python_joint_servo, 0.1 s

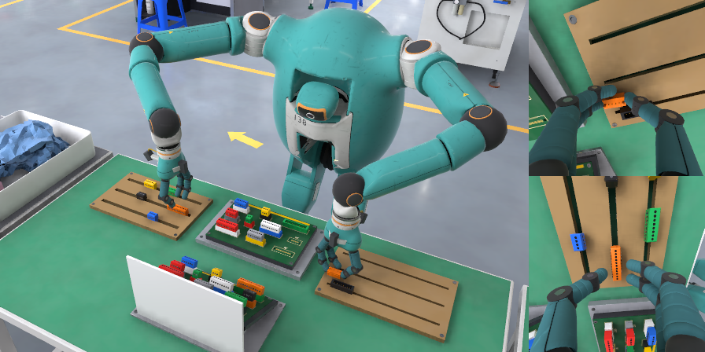R joints 81 66 -77 98 89 -78 -130, 474 -259 59, -5 0 -100, -100 0 5, 26, tips 0 -22 145, 12 21 146, -12 21 147. L joints 90 58 -90 94 -90 69 126, 495 207 31, 0 0 -100, 33 94 0, 17, tips 0 18 144, 12 -9 143, -12 -24 147. Torso joints 467. Base. Camera 1302 400 880, -73 -35 -58, -44 90 2
right.servo_j([1.419, 1.159, -1.338, 1.718, 1.560, -1.367, -2.274])
right.gripper.move(0.026)
right.move_thumb(0.000, -0.022, 0.145)
right.move_index(0.012, 0.021, 0.146)
right.move_middle(-0.012, 0.021, 0.147)
left.servo_j([1.563, 1.012, -1.570, 1.640, -1.573, 1.201, 2.195])
left.gripper.move(0.017)
left.move_thumb(0.000, 0.018, 0.144)
left.move_index(0.012, -0.009, 0.143)
left.move_middle(-0.012, -0.024, 0.147)
torso.move(0.467)
base.move(0.000, 0.000, 0.000)

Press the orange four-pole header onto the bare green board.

left.servo_j([1.579, 1.021, -1.562, 1.651, -1.560, 1.219, 2.206])
left.gripper.move(0.003)
left.move_thumb(0.000, 0.006, 0.140)
left.move_index(0.012, -0.008, 0.143)
left.move_middle(-0.012, -0.004, 0.141)
